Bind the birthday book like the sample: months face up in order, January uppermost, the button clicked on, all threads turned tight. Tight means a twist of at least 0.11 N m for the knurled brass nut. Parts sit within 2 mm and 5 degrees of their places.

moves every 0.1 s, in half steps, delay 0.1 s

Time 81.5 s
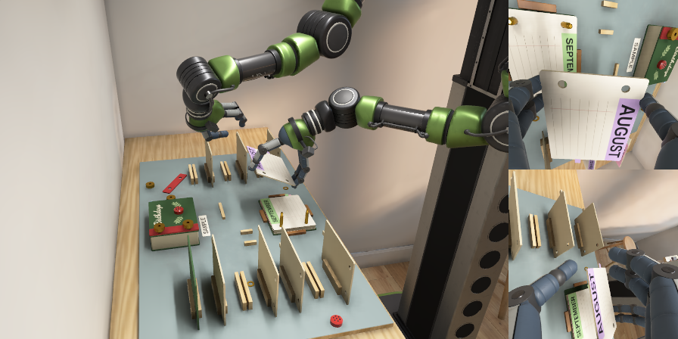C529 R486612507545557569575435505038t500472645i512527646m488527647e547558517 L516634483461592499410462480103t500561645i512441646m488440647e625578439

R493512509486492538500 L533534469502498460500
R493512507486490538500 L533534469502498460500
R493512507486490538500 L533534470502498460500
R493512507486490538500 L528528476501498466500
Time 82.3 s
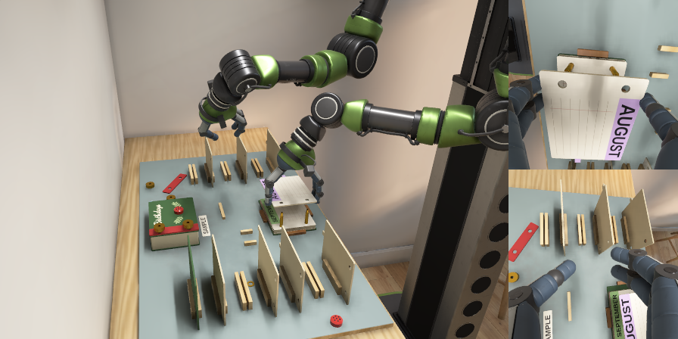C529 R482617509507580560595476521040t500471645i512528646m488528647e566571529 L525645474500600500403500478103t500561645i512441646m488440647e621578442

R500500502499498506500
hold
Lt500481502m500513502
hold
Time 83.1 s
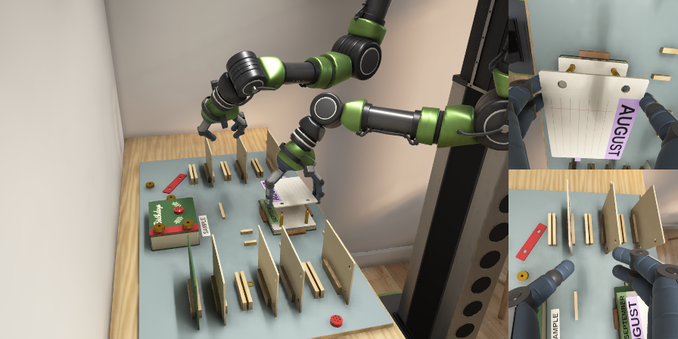C529 R481617509503581559595480522054t500464645i512535647m488534647e567571530 L525645474499600501402499478104t500561645i512441646m488440647e622578441

Rt500474500i500528500m500526500 L504514501
Rt500479500i500519500m500520500 L504520501
Ri500513499m500513499 L502524500
Rm500507499 L502524500
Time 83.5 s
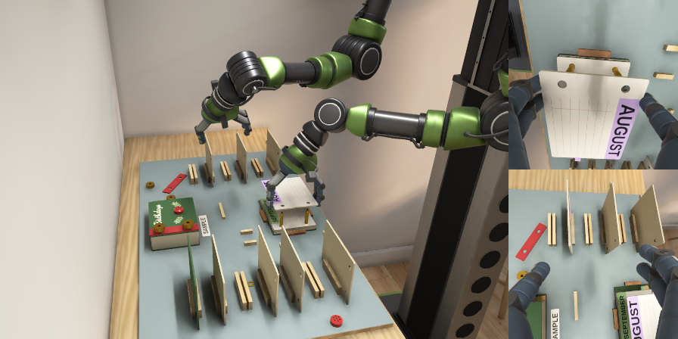C529 R481617509503581559595480522112t500434646i512564647m488563647e567571530 L526647474497600505402498478104t500561645i512441646m488440647e623578441

L502526500
L502528500
L502530500
L502532500
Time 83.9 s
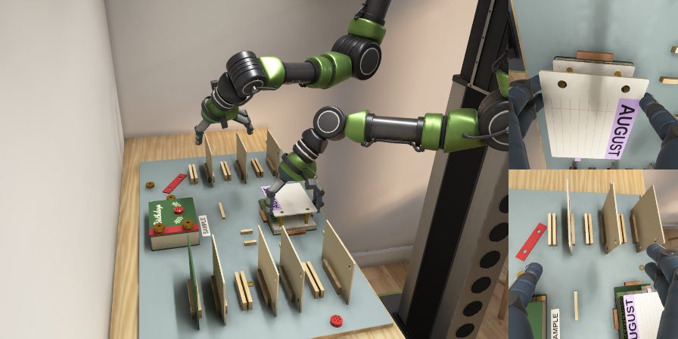C529 R481617509503581559595480522120t500431646i512567646m488568647e567571530 L526652474497600505402498478104t500561645i512441646m488440647e622578441

L502532500
L502526502
L500518502t500486502i500512502m500510501
L500510502t500495501i500504501m500503501
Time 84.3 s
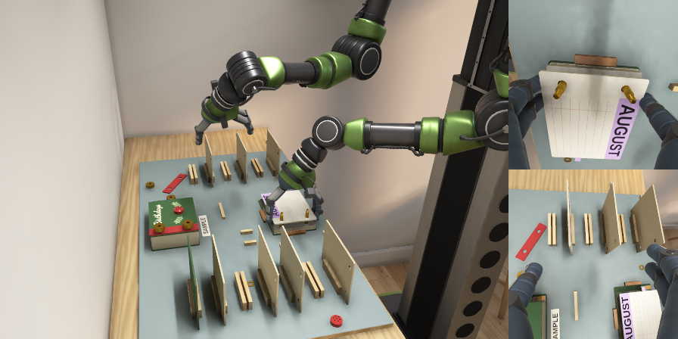C529 R481617509503581559595480522120t500431646i512568646m488568647e567571530 L526658474497600505402498478104t500561645i512441646m488440647e621578442

L502506500t500501500i500499500m500499500
Lt500502500i500498500m500498500
Lt500503500i500497500m500497500
Lt500504500i500496500m500496500
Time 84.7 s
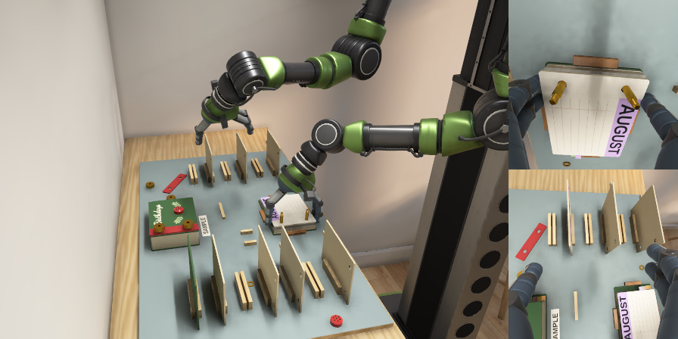C529 R481617509503581559595480522120t500431646i512568646m488568647e567571530 L526659474497600505402498478108t500563645i512438646m488438647e621578442

L502496500t500506500i500494500m500494500
L502480500m500496500
L502462500t500494500i500506500m500505500
L502440500t500487501i500513501m500512500
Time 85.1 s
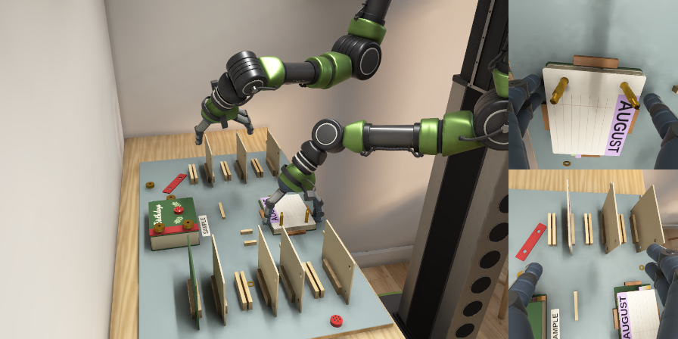C529 R481617509503581559595480522120t500431646i512568646m488568647e567571530 L526657474497600505402498478120t500569645i512432646m488432647e621578442

R504500501 L502424498t500487500i500513500
R509500497496500501500 L502418488498500500500t500488500i500512500m500511500
R515502492493500503500 L498422473494498497500t500488500i500511500m500512500
R522504489491500503500 L497434455488498496500t500488500i500512500m500512500
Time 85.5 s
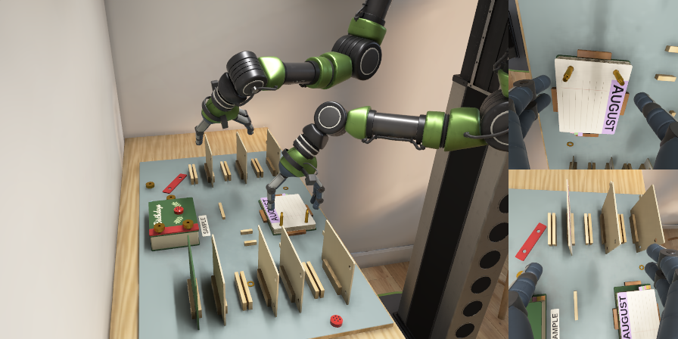C529 R482618509503581558596480522120t500431646i512568646m488568647e568572530 L526644472497600504402498478090t500554645i512447647m488446647e624578441

R526506486490500502500 L495448439482500495500t500488500i500512500m500511500
R533508483485500504500 L494458428481500495500t500488500i500512500m500512500
R540510478483500506500 L493462424479500493500t500488500i500512500m500512500
R546512475481500505500 L493466422479500493500t500488500i500512500m500512500
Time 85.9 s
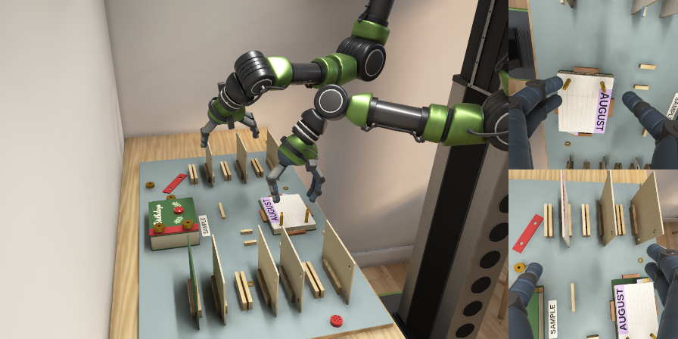C529 R486619506501585552596484523120t500431646i512568646m488568647e573573533 L524635461499600495403498478061t500539646i512461647m488460647e624578441

R551512473479500505500 L493470422477500494500t500495500i500506500m500511500
R555514470477502505500 L494476420477500494500t500495500i500505500m500505500
R560516466475502506500 L494480418475500494500t500499500i500501500m500501500
R566518463471502508500 L494486416475500492500t500495499i500504499m500502499
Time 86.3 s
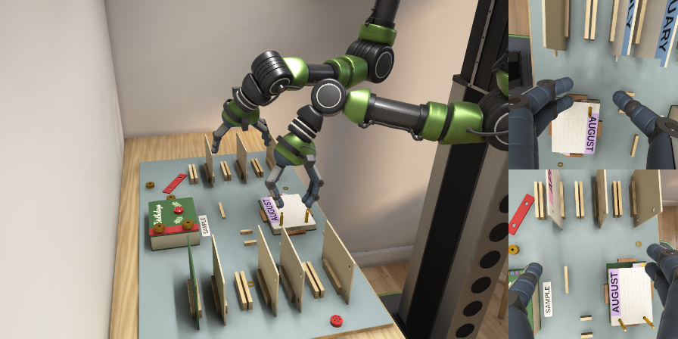C529 R495622500498591541597491525120t500431646i512568646m488568647e581576537 L523630447503598481402499478043t500531646i512470647m488470647e622578442

R573520460469500507500 L494492416475500492500t500498500i500503500m500503500
R577522457466500509500 L494496420475498494500t500495499i500504499m500505499
R582524454464500509500 L495498422475498494500t500500501i500501500m500502500
R588526450462502511500 L496500433479500495500t500501500
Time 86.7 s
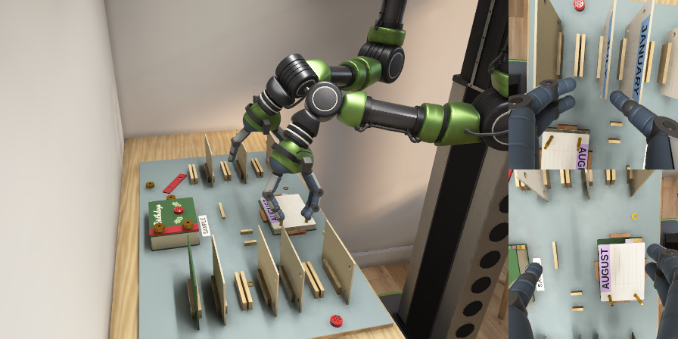C529 R507626492493597523597501525120t500431646i512568646m488568647e591578545 L521629432507594467403499478036t500527645i512473646m488473646e620578442

R591526449460502510500 L496500443481500495500
R577522457466500509500 L498500457486500496500
R559518468473500506500 L498500469490500499500
R533510483 L500500484494500499500
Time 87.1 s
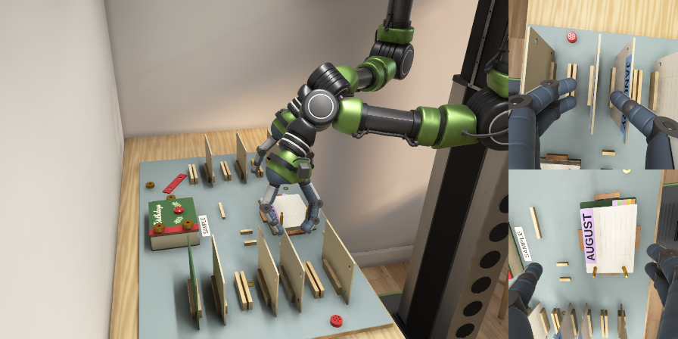C529 R521630483486599502596513523120t500431646i512568646m488568647e600577555 L520629422510590457403500478038t500528645i512473646m488474646e618578442

R515504492
R505500497
hold
hold
